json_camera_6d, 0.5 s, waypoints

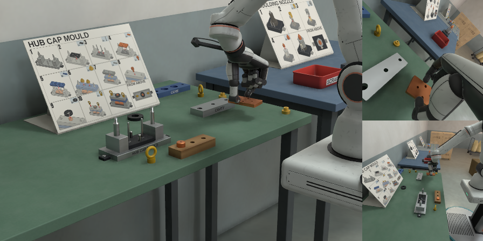R 197 -66 1929, 6 95 30, 56 -29 78, 28, tips 23 33 159, 23 101 160, 9 64 90, -14 61 80, -31 59 73. Base. Camera 608, -1 -95 -32
{"arm": {"position": [0.197, -0.066, 1.929], "rotation": [-0.828, -0.123, 0.547, 0.558, -0.285, 0.780], "gripper": 0.028, "thumb": [0.023, 0.033, 0.159], "index": [0.023, 0.101, 0.160], "middle": [0.009, 0.064, 0.090], "ring": [-0.014, 0.061, 0.080], "little": [-0.031, 0.059, 0.073]}, "base": [0.000, 0.000, 0.000]}

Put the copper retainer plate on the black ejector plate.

{"arm": {"position": [0.053, -0.076, 1.798], "rotation": [-0.998, 0.056, 0.042, 0.022, -0.329, 0.944], "gripper": 0.012, "thumb": [0.024, 0.049, 0.153], "index": [0.025, 0.085, 0.154], "middle": [0.009, 0.064, 0.090], "ring": [-0.014, 0.061, 0.081], "little": [-0.031, 0.059, 0.073]}, "base": [0.000, 0.000, 0.000]}
